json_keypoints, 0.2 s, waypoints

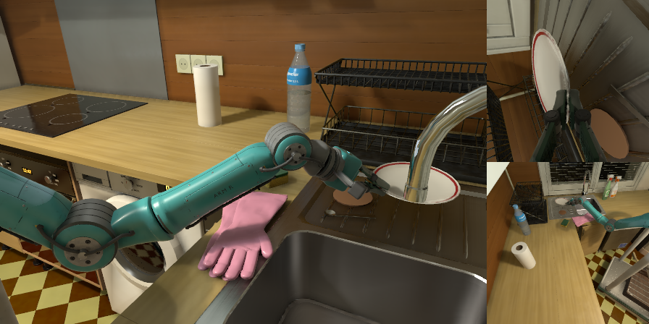R 1212 -68 74, 86 -5 -50, -50 3 -86, 2. Camera 773 -626 437, 23 88 -41, 96 -28 -4
{"arm": {"points": [1108.0, -62.6, 134.1, 1217.2, -68.8, 83.5, 1206.0, -68.1, 64.2]}}

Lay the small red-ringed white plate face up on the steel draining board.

{"arm": {"points": [1126.8, -89.2, 110.3, 1235.7, -99.9, 60.0, 1225.7, -98.7, 42.4]}}
